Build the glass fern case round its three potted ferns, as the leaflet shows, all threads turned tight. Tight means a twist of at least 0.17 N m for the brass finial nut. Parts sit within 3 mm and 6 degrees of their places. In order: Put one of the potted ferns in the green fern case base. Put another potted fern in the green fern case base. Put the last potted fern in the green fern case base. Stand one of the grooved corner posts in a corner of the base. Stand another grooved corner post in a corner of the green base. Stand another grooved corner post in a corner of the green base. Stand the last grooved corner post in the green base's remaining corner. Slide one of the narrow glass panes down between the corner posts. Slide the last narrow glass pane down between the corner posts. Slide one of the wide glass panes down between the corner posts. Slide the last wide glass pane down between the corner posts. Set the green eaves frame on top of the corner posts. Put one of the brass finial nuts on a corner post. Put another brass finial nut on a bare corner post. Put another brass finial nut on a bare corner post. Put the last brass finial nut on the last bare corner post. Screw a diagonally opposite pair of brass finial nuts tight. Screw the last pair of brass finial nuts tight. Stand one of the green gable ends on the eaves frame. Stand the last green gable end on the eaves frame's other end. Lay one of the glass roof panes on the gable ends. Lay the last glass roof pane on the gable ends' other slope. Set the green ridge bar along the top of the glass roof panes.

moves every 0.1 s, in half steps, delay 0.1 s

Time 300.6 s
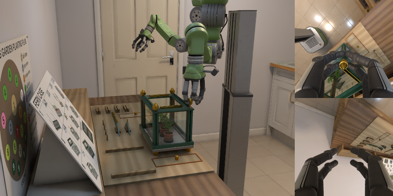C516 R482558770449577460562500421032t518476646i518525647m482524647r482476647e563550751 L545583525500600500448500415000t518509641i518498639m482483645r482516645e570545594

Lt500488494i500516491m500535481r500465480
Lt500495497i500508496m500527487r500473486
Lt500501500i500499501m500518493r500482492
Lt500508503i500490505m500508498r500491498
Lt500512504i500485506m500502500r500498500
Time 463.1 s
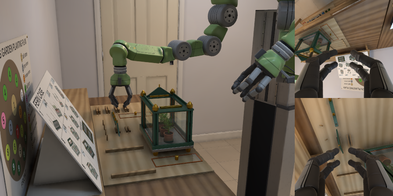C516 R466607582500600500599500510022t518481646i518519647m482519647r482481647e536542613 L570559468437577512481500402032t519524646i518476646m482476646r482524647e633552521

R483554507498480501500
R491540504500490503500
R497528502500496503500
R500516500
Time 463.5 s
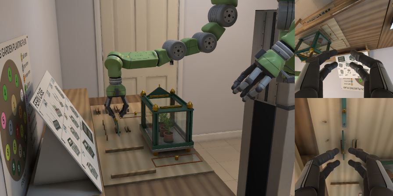C516 R462616583501600500597499523022t518481646i518519647m482519647r482481647e533543613 L570559468437577512481500402032t519524646i518476646m482476646r482524647e633552521

hold
hold
hold
hold
R504518502e495496496 Le498502497
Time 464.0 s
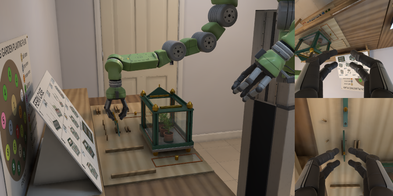C516 R462618583500600500597500523022t518481646i518519647m482519647r482481647e533543612 L571559468437577512481500402032t519524646i518476646m482476646r482524647e633552521

R504538499
R504546499
R503542500
R501534502
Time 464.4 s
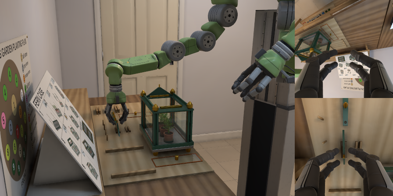C516 R462626583501600500597499523022t518481646i518519647m482519647r482481647e531544611 L571559468437577512481500402032t519524646i518476646m482476646r482524647e633552521

R501522502
R504510502
hold
hold
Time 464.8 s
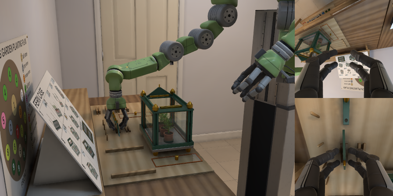C516 R462631583500600500597500523022t518481646i518519647m482519647r482481647e530544611 L570559468437577512481500402032t519524646i518476646m482476646r482524647e633552521

hold
R502498503t500502500i500497500m500497500r500503500
Rt500505500i500495500m500495500r500505500
Ri500495500m500495500r500505500
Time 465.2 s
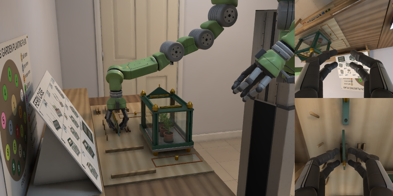C516 R462631583500600500597500523017t518483646i518517647m482516647r482484647e530544611 L571559468437577512481500402032t519524646i518476646m482476646r482524647e633552521

Rt500505500i500495500m500494500r500505500
Rt500505500i500495500m500494500r500505500
Rt500505500i500495500m500494500r500505500
Rt500505500i500495500m500494500r500505500
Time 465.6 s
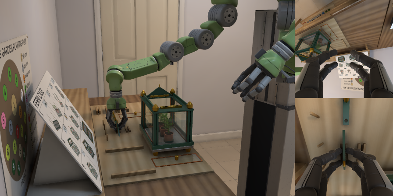C516 R462631583500600500597500523005t518490647i518511647m482510647r482489647e530544611 L571559468437577512481500402032t519524646i518476646m482476646r482524647e633552521

Rt500505500i500495500m500499500r500506500
Rt500505497i500491496m500490495r500509496
Rt500517490i500474485m500473484r500525485
Rt500526483i500461472m500460471r500538472
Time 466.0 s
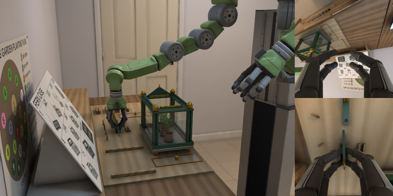C516 R462631583500600500597500523001t518491646i518509647m482509647r482492647e530544611 L571559468437577512481500402032t519524646i518476646m482476646r482524647e633552521

Rt500529481i500459469m500458468r500540469
hold
hold
Rr500539471
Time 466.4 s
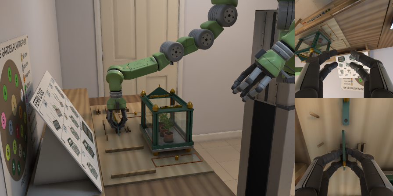C516 R462631583500600500597500523000t518493645i518508646m482508646r482493646e530544611 L571559468437577512481500402032t519524646i518476646m482476646r482524647e633552521

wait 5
R503494500
R504474499
R509448496
R521422488500490500500
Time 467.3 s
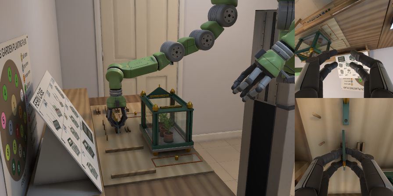C516 R462626582500600500597500523000t518493645i518508646m482508646r482493646e532544612 L570559468437577512481500402032t519524646i518476646m482476646r482524647e633552521

R532404480500478500500
R536396475500468500500
R536396472502462499500
R536396472500458497500
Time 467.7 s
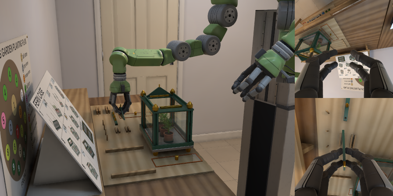C516 R469604577499600500590501544000t518493645i518508646m482508646r482493646e540541611 L571559468437577512481500402032t519524646i518476646m482476646r482524647e633552521

R535396473500454497500
R534396471500448497500
R538398471500446497500
R547406462502446499500e514458478
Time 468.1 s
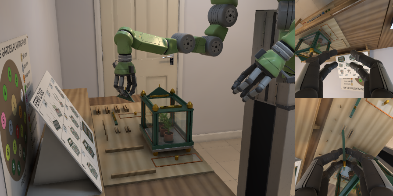C516 R476582570499600499568501573000t518493645i518508646m482508646r482493646e544531609 L570559468437577512481500402032t519524646i518476646m482476646r482524647e633552521

R558418454502444499500e519470474 Le499504498
R570442440500444497500
R581466431500444497500e530490466
R586488427502446499500e535504466
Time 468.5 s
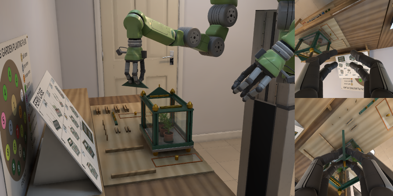C516 R488570560499600499538501593000t518493645i518508646m482508646r482493646e548527605 L571559468437577512481500402032t519524646i518476646m482476646r482524647e633553521

R583498427500450500500e536502467
R583506427499452498500e536500467
R583516431500456497500e534506468
R575520437500464500500e531510471 L501498504
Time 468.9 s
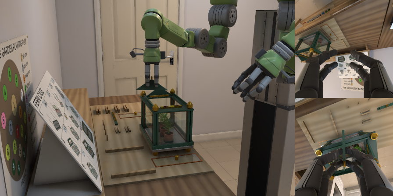C516 R508571541500600500497500600000t518493645i518508646m482508646r482493646e559528597 L571559468437577512481500402032t519524646i518476646m482476646r482524647e633553521

R566522444500470500500
R555522453499478498500
R545520463497484500500
R528520480
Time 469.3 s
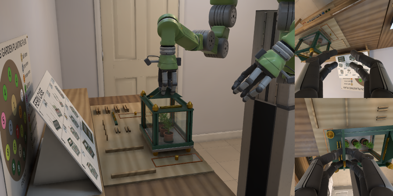C516 R521576530499600500479500598000t518493645i518508646m482508646r482493646e564531592 L571559468437577512481500402032t519524646i518476646m482476646r482524647e633553521

R515520494499498498500
R506512501
hold
hold
